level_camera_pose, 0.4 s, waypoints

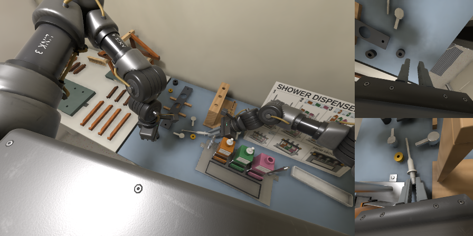R 169 658 312, -66 75 4, 21 13 97, 11. L -94 550 253, 0 100 0, -19 0 -98, 21. Base. Camera 677, 0 85 53, 100 0 0
R542665328434575504521513597011 L477637313500600500481500402021 B500500500

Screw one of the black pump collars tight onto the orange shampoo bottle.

R544662327435576504521513597000 L476638314500600500491500400048
